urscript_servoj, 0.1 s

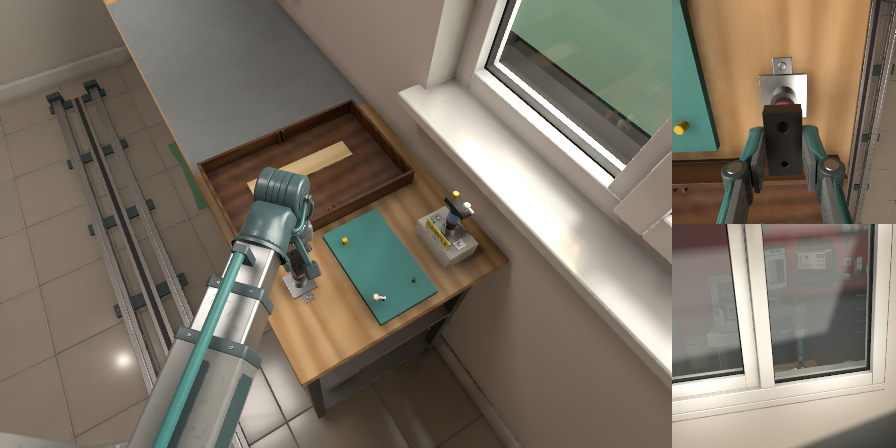R joints -62 96 54 43 0 -95 -46, 309 490 896, 0 0 -100, -95 -31 0, 27. Torso joints 580. Base. Camera 316 92 1659, 10 52 -85, 98 -20 -1
servoj([-1.0842, 1.6678, 0.054, 0.043, 0.0014, -1.6651, -0.8068])
rq_move(184)
set_torso([0.580])
set_base([0.000, 0.000, 0.0000])

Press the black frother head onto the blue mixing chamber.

servoj([-1.0841, 1.6665, 0.054, 0.043, 0.0015, -1.6642, -0.8068])
rq_move(255)
